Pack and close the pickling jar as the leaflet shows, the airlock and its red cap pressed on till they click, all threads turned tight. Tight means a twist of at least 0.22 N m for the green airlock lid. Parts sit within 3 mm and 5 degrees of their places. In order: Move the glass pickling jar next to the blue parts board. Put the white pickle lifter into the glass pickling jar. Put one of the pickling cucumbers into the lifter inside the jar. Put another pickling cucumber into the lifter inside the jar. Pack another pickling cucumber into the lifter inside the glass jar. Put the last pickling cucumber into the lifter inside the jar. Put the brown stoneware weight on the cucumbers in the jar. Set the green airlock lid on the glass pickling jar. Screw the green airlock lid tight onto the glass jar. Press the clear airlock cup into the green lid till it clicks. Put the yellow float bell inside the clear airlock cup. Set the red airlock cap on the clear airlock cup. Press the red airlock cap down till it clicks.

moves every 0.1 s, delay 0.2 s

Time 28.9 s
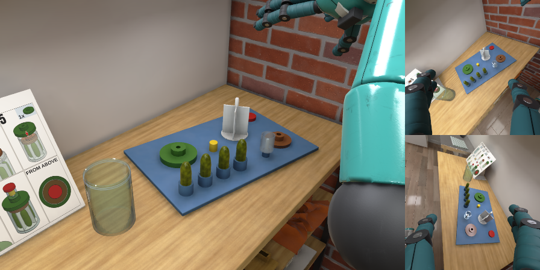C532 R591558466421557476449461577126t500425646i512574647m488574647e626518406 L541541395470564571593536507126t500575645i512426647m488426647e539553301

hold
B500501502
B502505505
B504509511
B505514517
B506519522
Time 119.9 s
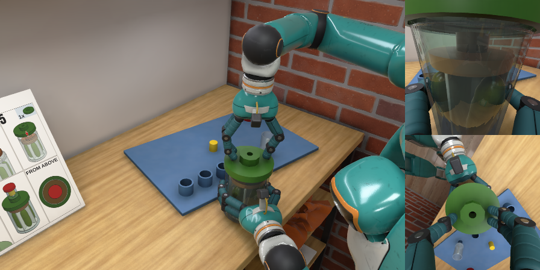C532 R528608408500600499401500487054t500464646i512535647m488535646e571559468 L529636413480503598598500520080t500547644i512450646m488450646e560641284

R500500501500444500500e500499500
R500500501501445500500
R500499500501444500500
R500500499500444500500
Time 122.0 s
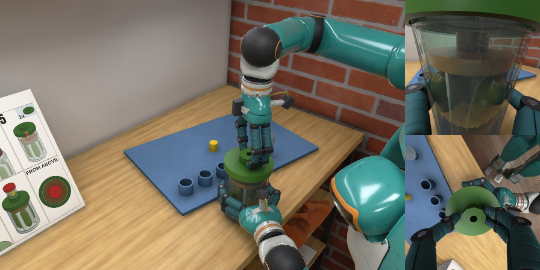C532 R528608408500600500530500405042t500469646i512529646m488529647e570561468 L529637413480503598598500520080t500547644i512450646m488450646e560641284

R501502501500540500500t500506500
R501502501499550500500t500505500
R501502501499555500500t500506499i500500501e503496502
R500502501499556500500
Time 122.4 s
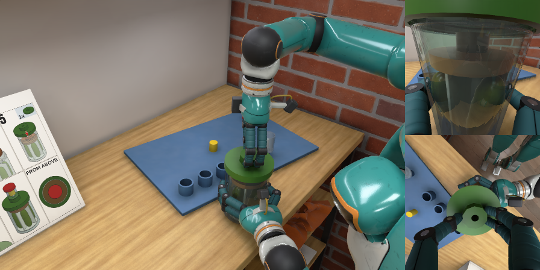C532 R528608408500600501486500401038t500474646i512530646m488530646e570561468 L529637413480503598598500520080t500547644i512450646m488450646e560641284

R500502501499557500500t500501500i500499500
R501502500499556500500t500510497i500490498m500492499
R501502500499556500500t500520492i500481495m500484496
R500502500499556500500t500528487i500475492m500479493
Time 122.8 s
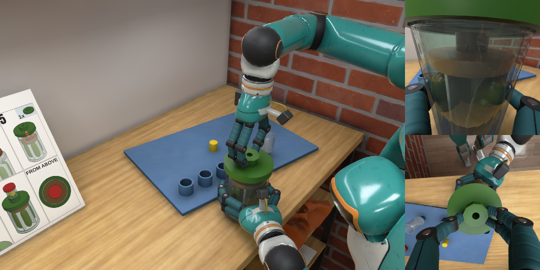C532 R528609409500600500419500442037t500477645i512532647m488529646e571559468 L529637413480503598598500520080t500547644i512450646m488450646e560641284

R500502500500556500500m500481494
R499502499500557500500t500528487
R499501499500557501500
R499501500500557501500e501496500
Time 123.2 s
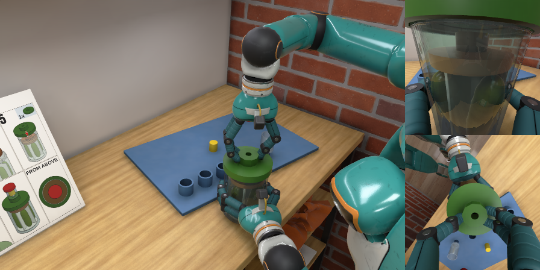C532 R528609408500600500402500519032t500478645i512529646m488525645e571559468 L529637413480503598598499520080t500547644i512450646m488450646e560641284

R499501500500557500500
R498501500500556500500
R498502500500557500500
R498502501500555500500
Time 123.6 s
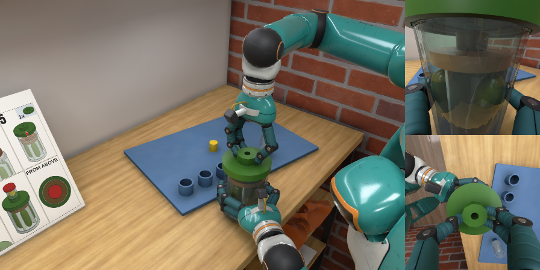C532 R528609408500600500447500585032t500478645i512529646m488525645e571558468 L529636413480504598598499520080t500547644i512450647m488450646e560641284

R499501501500547500500
R499501501500535500500
R499501501501520500500
hold
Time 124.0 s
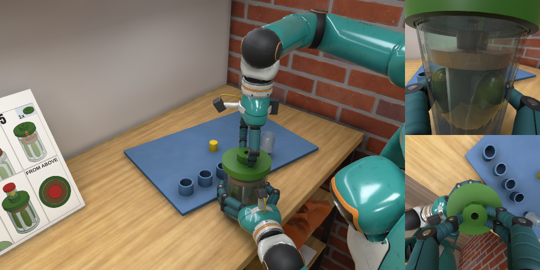C532 R528609408500600500515500599032t500478645i512529646m488525645e571558468 L529637414480504598598499520080t500547644i512450647m488450646e560641284

hold
hold
R499500502t500515495i500488498m500491498
R499499502t500499500i500499500m500499500
Rt500498500i500501500m500501500
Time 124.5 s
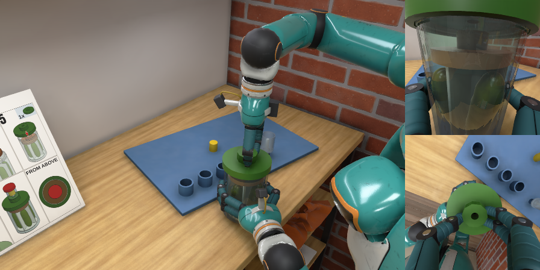C532 R528609408500600500526500597032t500478645i512529646m488525645e570558468 L529637414480504598598499520080t500547644i512450647m488450646e560641284

R499500502500499500500t500498500i500503500m500503500
R499499502500488500500t500498500i500504500m500504500
R500499502500474500500t500491500i500508500m500509500
R500499501500459501500t500490499i500505500m500506500
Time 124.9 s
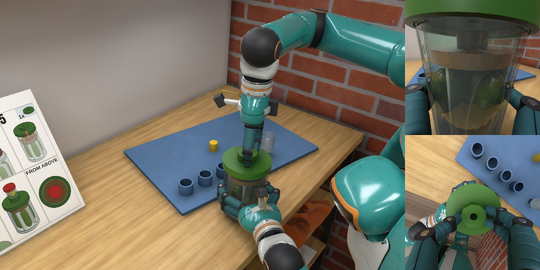C532 R527609408500600500523500597039t500473645i512531646m488527646e570558468 L529636414480504598598499520080t500547644i512450647m488450646e560641284

R501499500500448500500t500491499i500502500m500505500e501498501
R501499500500443500500t500494500m500502501
R501500500500442500500t500499500
R501500500500443500500t500502501
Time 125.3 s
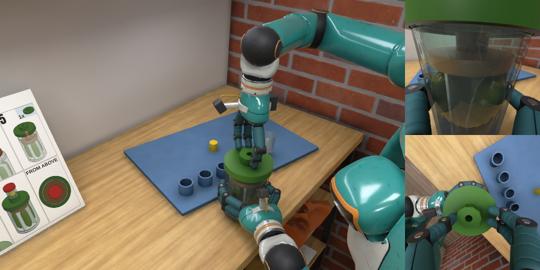C532 R527608409500600500460500592055t500462645i512536646m488534646e571558468 L529636413480503598598500520080t500547644i512450647m488450646e560641284

R500500500500442500500
R500500500500442500500t500502500
R500500500500442500500
R500500500500442500500
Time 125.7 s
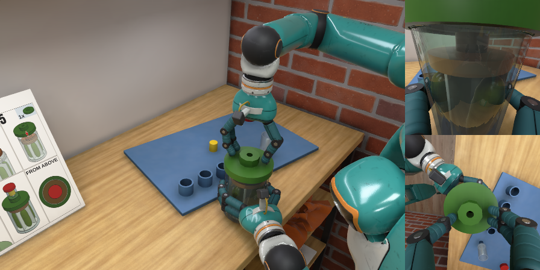C532 R527608409500600500405500530055t500463646i512535646m488535647e571559468 L529636413480503598598500520080t500547644i512450647m488450646e560641284

R500500501500442500500
R500500501500442500500
R500499500500443500500
R500499500500443500500e500498500
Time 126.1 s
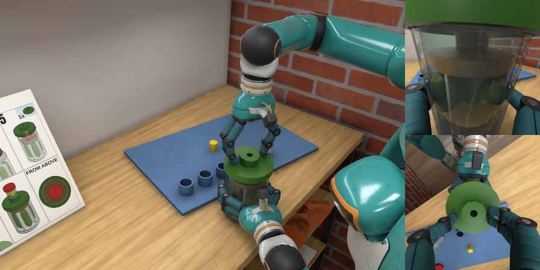C532 R527608409500600499415500448054t500464645i512535646m488535647e571560468 L529636413480503598598500520080t500547644i512450647m488450646e560641284

R500500500500442500500
R500500500500442500500
R500500499500442500500
R500499500500442501500
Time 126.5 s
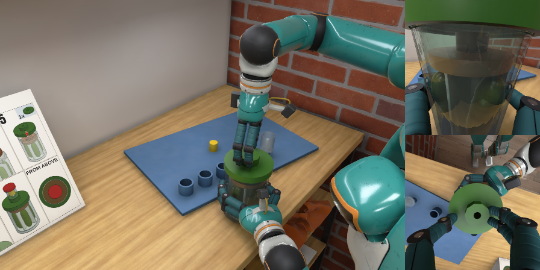C532 R527608409501600499483499401054t500464645i512536646m488535647e571560468 L529636413480503598598500520080t500547644i512450647m488450646e560641284

R500500500500444501500
R500501500501453500500
R500502499501464500500
R500502500500481500500 Lt500460493i500537493m500536494
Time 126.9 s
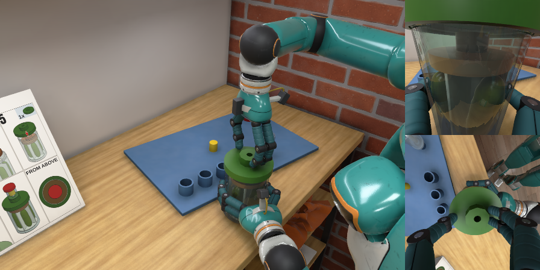C532 R527608409500600500561500421054t500464645i512536646m488535647e571562468 L529636413480503598598500520080t500547644i512450647m488450646e561641284

R500501500
R500500500500499500500
hold
hold
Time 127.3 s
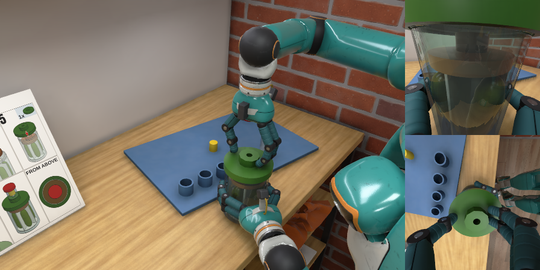C532 R527609409500600500579500438054t500464645i512536646m488535647e571562468 L529636413480503598598500520080t500547645i512450646m488450646e560641284

R501501496t500505500i500495500m500495500
R502501493
R502501494i500495500m500495500
Rt500505500i500495500m500495500
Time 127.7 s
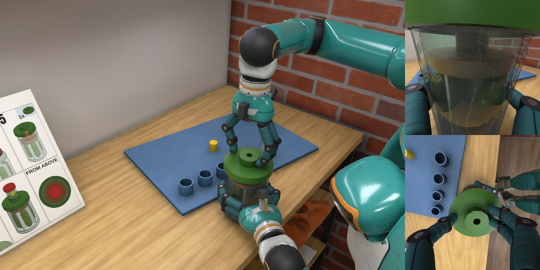C532 R527609408500600500579500438051t500466645i512533646m488533647e570562467 L529636413480503598598500520080t500547645i512450646m488450646e560641284

Ri500495500m500495500
Rt500505500i500495500m500499500
R501501499t500505500i500495500
R501501499500502500500i500501500
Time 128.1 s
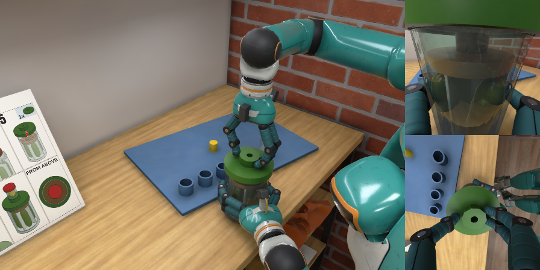C532 R527609407500600500579500438042t500470645i512528646m488529647e569562467 L529636413480503598598500520080t500547645i512450646m488450646e560641284

R501501500500512500500t500505500i500501500m500501500
R501501501499524499500t500505500
R501501502499537499500t500505500
R501502502500547500500t500505500
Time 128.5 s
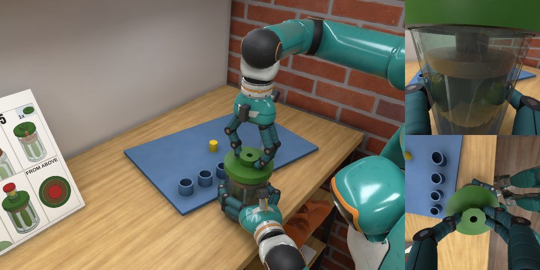C532 R527609407500600501571500430038t500474645i512528647m488530647e569562467 L529636413480503598598500520080t500547645i512450646m488450646e560641284

R501502502500551500500t500505499i500495499m500495499e503496502
R501501501499552500500t500515495i500486497m500485497
R500501501499552500500t500524489i500478493m500477493 L500497500500500500500
R500501502499552500500t500527487i500476492m500476492
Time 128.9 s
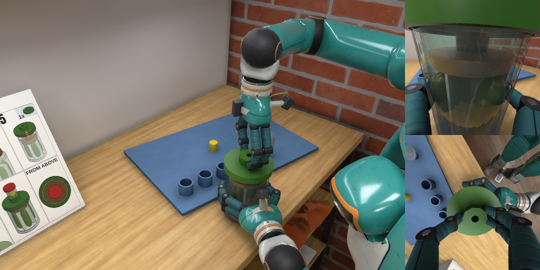C532 R528609408500600500511500401036t500476646i512529647m488530647e570561468 L529637413480504598598500520080t500547645i512450646m488450646e560641284

R500501501500552500500t500527488i500476492m500475492
R500501501500552500500
R500501500500552500500
R500501501500552500500
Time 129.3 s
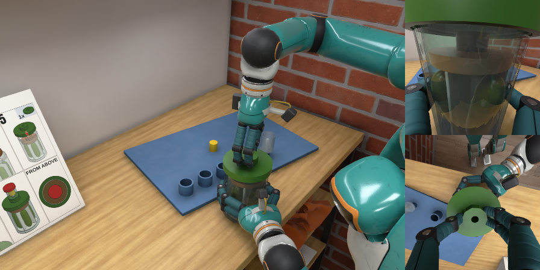C532 R528609408500600500440500420033t500478645i512527646m488529646e571561468 L529637414480504598598499520080t500547645i512450646m488449646e560641284

R500501501500552500500
R500500501500552500500e500496500
R500500500500552500500
R500501500500550499500
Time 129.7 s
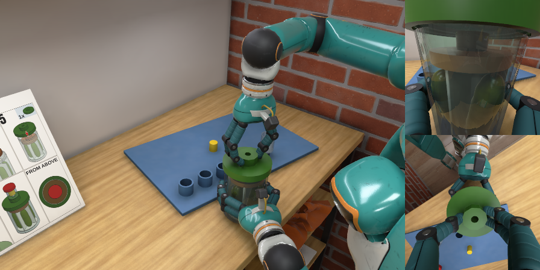C532 R528610408499600499401499484033t500478645i512526646m488528646e571560468 L529637414480504598598499520080t500547645i512450646m488449646e560641284

R500501500500542499500
R500501501500534499500
R500501501500530500500
R500501501500529500500
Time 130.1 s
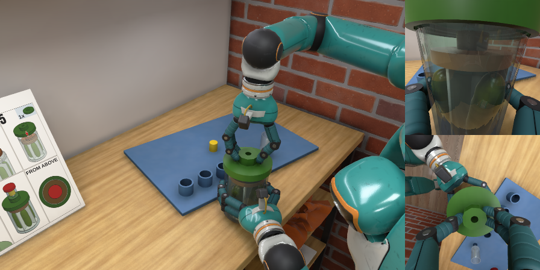C532 R528610408499600500413500548033t500477645i512526646m488528646e571560468 L529637414480504598598499520080t500547645i512450646m488450646e560641284

R500501500500529499500
R500501500500529499500
R500501500500529500500
R500500501500528500500
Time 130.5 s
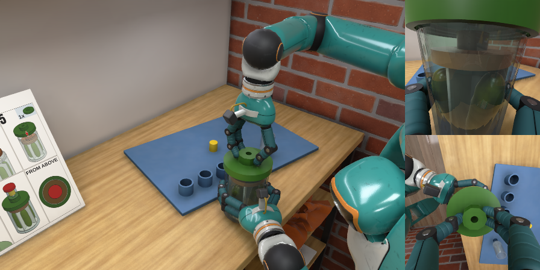C532 R527610408499600500440500580033t500477645i512526646m488528646e570560468 L529637414481504598598500519080t500547645i512450646m488450646e559641284

R501501501500519499500t500528487i500479493
R500501502500510499500
hold
hold
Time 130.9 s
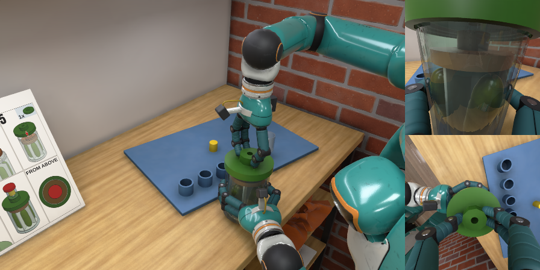C532 R527610407499600500464500593034t500476645i512525646m488529646e570560468 L529637414483504598599501517078t500546645i512451646m488450646e557640283

Rt500522491i500486496m500481495
Rt500508498i500496499m500494499
Rt500499500i500502500m500501500
Rt500498500i500503500m500502500
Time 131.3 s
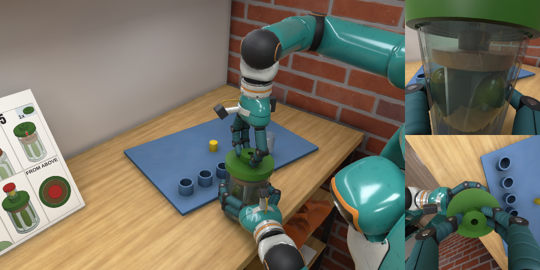C532 R527610408500600500467500594033t500476645i512523646m488529646e570560468 L529637414481504598598501519078t500546645i512451646m488450646e560641284

Rt500497500i500504500m500504500
Rt500497500i500504500m500505500
Rt500491500i500508501m500508500
Rt500491499m500509500
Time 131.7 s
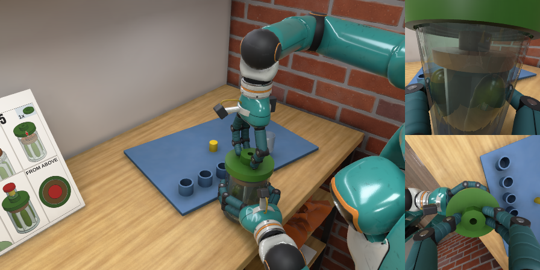C532 R527610408500600500468500595041t500471646i512527646m488531646e570560468 L529636414480504598598501520078t500546645i512451646m488450646e560641284

Ri500506500m500508500
Rt500498500i500505500m500506500
R501498500t500501500i500505500m500504500
R500488499500499500500i500504501
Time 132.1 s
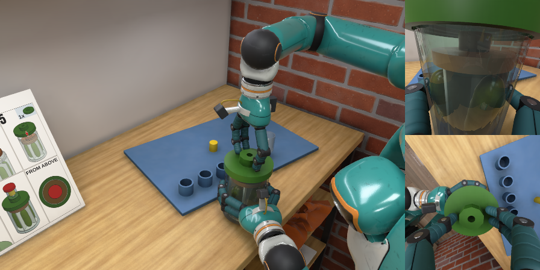C532 R527610408500600500468500595056t500462645i512532646m488539646e570560468 L529636413480503598598500520078t500546645i512451646m488450646e560641284

R500478502i500502500e502485501
R506482517500505500500i500499500m500496500
R512494534499512500500m500494500
R518508548499517500500m500494500
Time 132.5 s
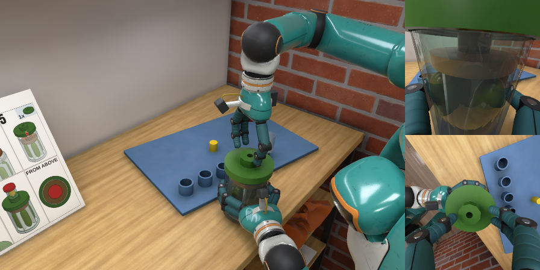C532 R528604409500600500468500595059t500464645i512536647m488542646e573555469 L529636413480503598598500520078t500546645i512451646m488450646e560641284

R520516555500519500500
R521520557500519500500
R521520557500519500500
R520520557501520500500
